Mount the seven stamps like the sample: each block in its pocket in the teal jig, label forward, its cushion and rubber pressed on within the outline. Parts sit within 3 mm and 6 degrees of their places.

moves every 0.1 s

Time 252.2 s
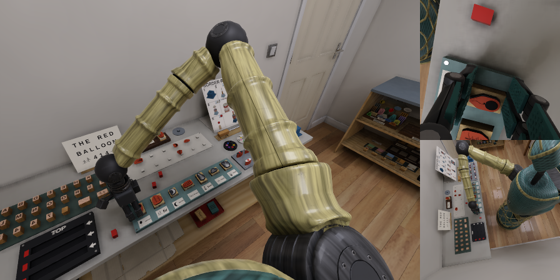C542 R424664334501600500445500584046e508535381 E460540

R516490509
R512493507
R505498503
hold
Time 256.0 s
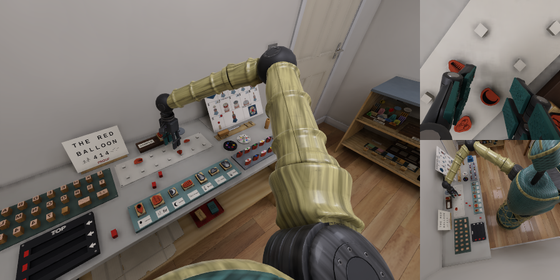C542 R447662428500600499415501553049e547552388 E460540

R502502514
hold
hold
hold
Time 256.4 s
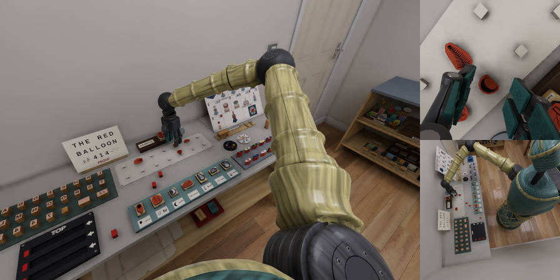C542 R447663432500600499415500552049e547553389 E460540

hold
hold
R499509499500500499492
R499517499
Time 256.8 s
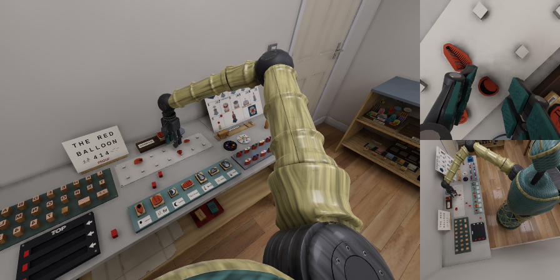C542 R447666432501600499415501552041e546554389 E460540

R500515499
R500507500
R501503500
R500501500501500500500
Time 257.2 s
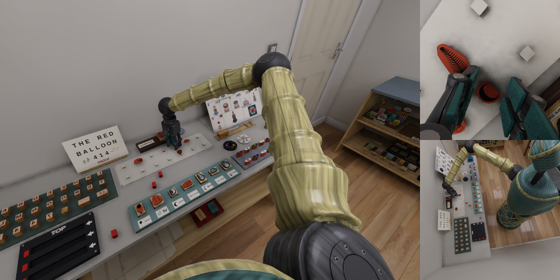C542 R447669432501600499415501552041e545556390 E460540

hold
R500500499
R500500499
R500500499500500500483
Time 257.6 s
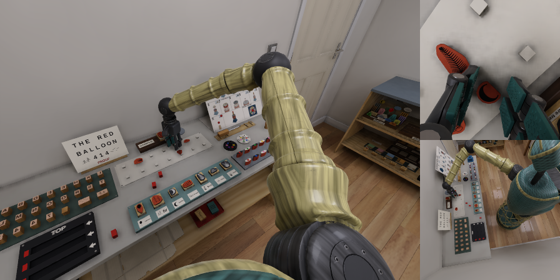C542 R447669432501600500415501552041e545556390 E460540

hold
hold
R500499500
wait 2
R499496499500500500504
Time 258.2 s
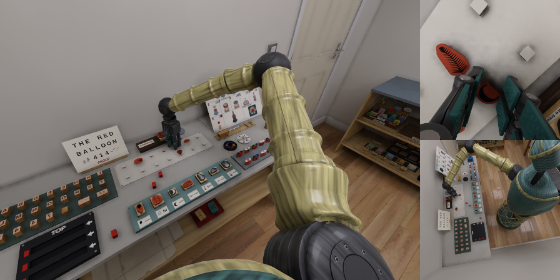C542 R447669432501600500415501552031e545556390 E460540

R499489499
R501485492
R502486478500499500500
R504489464
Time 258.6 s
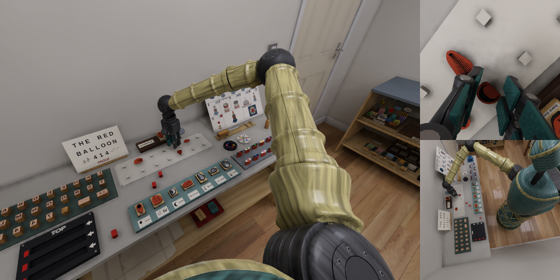C542 R448664427501600500414500552031e548552388 E460540

R505491455500498500500
R505493452
R505495451499499500500
R505497451499498499500
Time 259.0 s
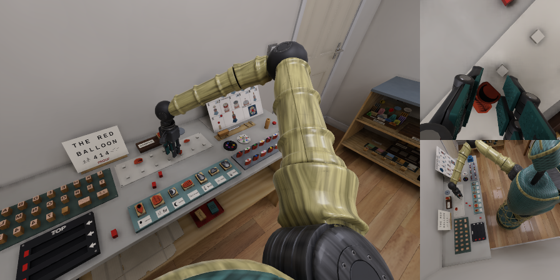C542 R450661407500600501413500550031e554547387 E460540

R505498450
R505499450499499500500
R505500451499499500500
R506501450499498500500
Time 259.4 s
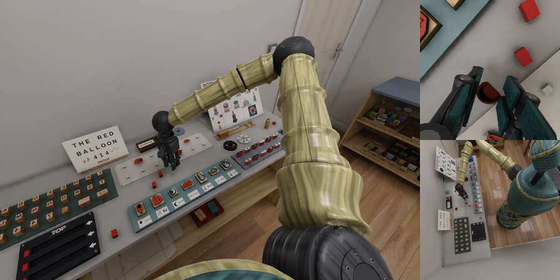C542 R452661386501600501412500548031e557544385 E460540

R505500451499498500500e501498499
R505500451e499498500
R506500451499498500500e494496499
R505500456e492495499
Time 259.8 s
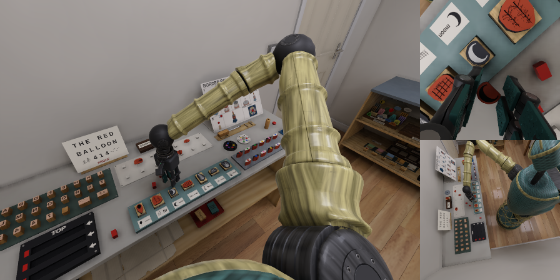C542 R455661364500600500411500545031e556542385 E460540

R504500466e493498500
R502499479e495499500
Re497500500
hold
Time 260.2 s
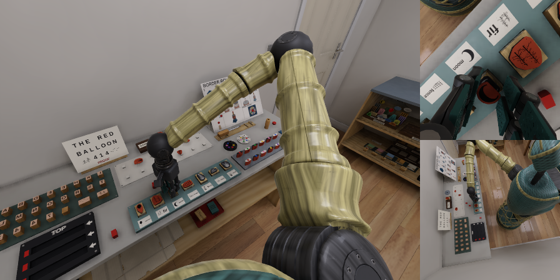C542 R456661354500600500411500545031e554541385 E460540

R500500500
hold
R499502499500499500500
R499507499
